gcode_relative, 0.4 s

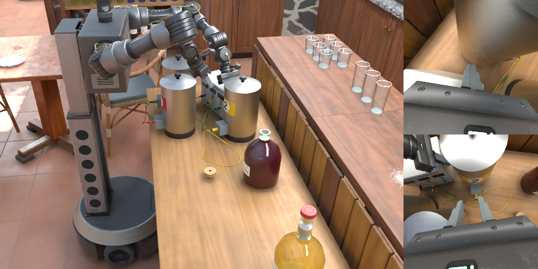R 497 -128 313, 43 19 -88, 45 -89 3, 33. L 642 30 158, 24 -48 -84, -89 -45 1, 0. Base. Camera 356 -1827 1180, 5 83 -56, 100 -7 0

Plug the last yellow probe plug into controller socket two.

T1 G91 G1 X0.2 Y0.7 Z0.0
T2 G91 G1 X1.3 Y-3.9 Z21.1 A0.0 B-0.1 C-0.2 S0.0
M100 (base) -0.3 0.0 0.2
